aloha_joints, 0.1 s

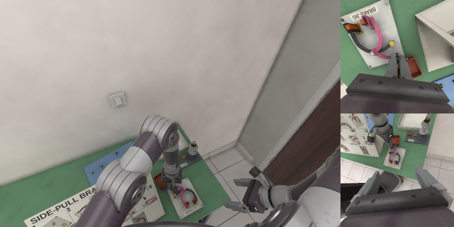R joints 53 0 49 124 63 44 15, 266 -235 254, 36 55 -75, 79 -61 -8, 94. L joints -30 66 3 102 10 13 19, 370 -3 56, -9 1 -100, 3 100 0, 10. Torso joints 829. Base. Camera 24 -1 909, 72 1 -70, 1 -100 0
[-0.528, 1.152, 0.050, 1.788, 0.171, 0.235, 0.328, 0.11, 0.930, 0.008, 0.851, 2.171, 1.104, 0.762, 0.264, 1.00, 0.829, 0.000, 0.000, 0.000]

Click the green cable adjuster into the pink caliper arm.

[-0.525, 1.146, 0.052, 1.793, 0.199, 0.233, 0.380, 0.00, 0.930, 0.008, 0.851, 2.171, 1.104, 0.762, 0.264, 1.00, 0.829, 0.000, 0.000, 0.000]
